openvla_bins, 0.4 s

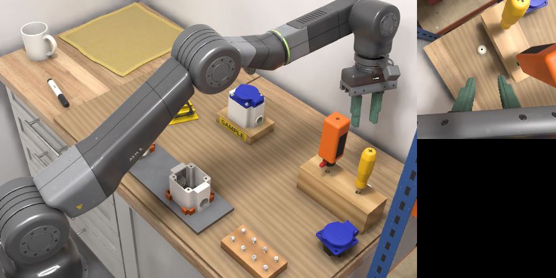R 344 -44 1246, 4 87 49, -95 18 -25, 35. Base. Camera 991, 1 -74 -67

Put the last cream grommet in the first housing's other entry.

144 196 144 107 160 149 80 128 128 128
